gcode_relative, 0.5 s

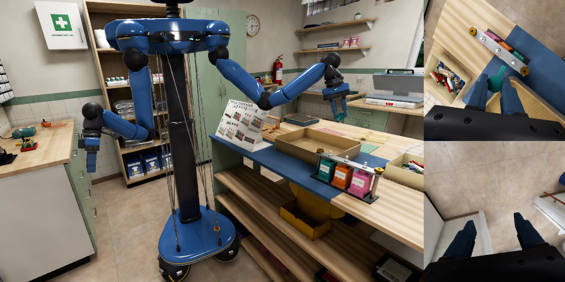R 326 -472 181, 22 -23 -95, 96 20 18, 69. L 606 535 312, 31 9 -95, -78 -54 -31, 26. Base. Camera 1198 -277 555, -87 33 -36, 37 93 -5

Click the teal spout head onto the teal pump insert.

T2 G91 G1 X-1.4 Y-11.1 Z-72.2 A-17.2 B1.0 C-3.1 S0.2
